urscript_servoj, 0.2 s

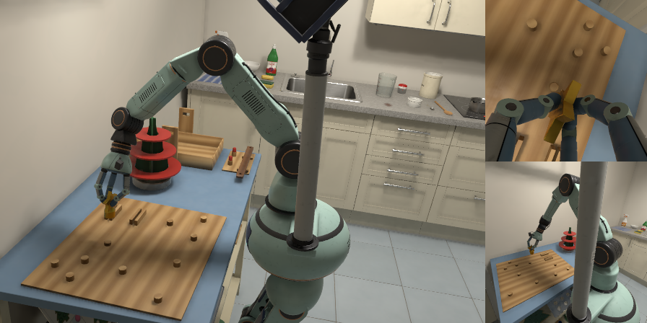R joints -6 33 100 42 45 -21, 517 174 148, 4 49 -87, 100 -9 0, 6, tips 0 -14 145, 6 7 142, -5 7 143. Torso joints 315. Base. Camera -31 1292 869, 12 -90 -42, -98 -18 10
servoj([-0.0993, 0.5753, 1.7504, 0.7390, 0.7806, -0.3632])
rq_move(245)
set_thumb([0.000, -0.014, 0.145])
set_index([0.006, 0.007, 0.142])
set_middle([-0.005, 0.007, 0.143])
set_torso([0.315])
set_base([0.000, 0.000, 0.0000])

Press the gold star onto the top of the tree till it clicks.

servoj([-0.0262, 0.4891, 1.7809, 0.7133, 0.8145, -0.2826])
rq_move(204)
set_thumb([0.000, 0.015, 0.125])
set_index([-0.021, -0.012, 0.115])
set_middle([0.023, -0.013, 0.114])
set_base([0.000, 0.000, 0.0001])
